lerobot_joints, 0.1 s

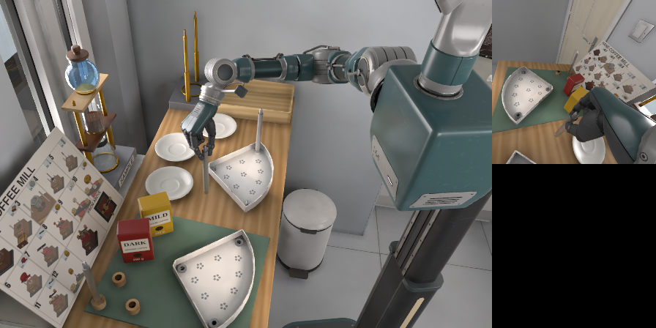R joints -1 62 0 106 89 -66 -20, 441 -290 223, -14 22 -97, 81 58 1, 3, tips 16 34 124, 16 59 126, 6 45 63, -10 43 56, -22 42 51. Torso joints 894. Base. Camera 463 564 993, -12 -72 -69, -99 11 5
{"j1.pos": -1.0, "j2.pos": 61.5, "j3.pos": -0.4, "j4.pos": 106.3, "j5.pos": 88.8, "j6.pos": -65.9, "j7.pos": -20.2, "grip.pos": 3, "thumb_x.pos": 15.7, "thumb_y.pos": 33.6, "thumb_z.pos": 124.2, "index_x.pos": 16.4, "index_y.pos": 58.8, "index_z.pos": 125.6, "middle_x.pos": 6.5, "middle_y.pos": 44.9, "middle_z.pos": 62.7, "ring_x.pos": -10.2, "ring_y.pos": 43.1, "ring_z.pos": 55.9, "little_x.pos": -21.8, "little_y.pos": 41.8, "little_z.pos": 50.9, "t1.pos": 893.7, "forward.pos": 0.0, "left.pos": 0.0, "turn_left.pos": 0.0}

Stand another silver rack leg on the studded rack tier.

{"j1.pos": -17.7, "j2.pos": 64.5, "j3.pos": 15.7, "j4.pos": 104.9, "j5.pos": 97.4, "j6.pos": -67.9, "j7.pos": -31.2, "grip.pos": 0, "thumb_x.pos": 18.1, "thumb_y.pos": 49.6, "thumb_z.pos": 119.2, "index_x.pos": 18.7, "index_y.pos": 42.7, "index_z.pos": 119.6, "middle_x.pos": 6.5, "middle_y.pos": 44.9, "middle_z.pos": 62.6, "ring_x.pos": -10.3, "ring_y.pos": 43.4, "ring_z.pos": 55.6, "little_x.pos": -21.3, "little_y.pos": 41.4, "little_z.pos": 50.8, "t1.pos": 893.7, "forward.pos": 0.0, "left.pos": 0.0, "turn_left.pos": 0.0}
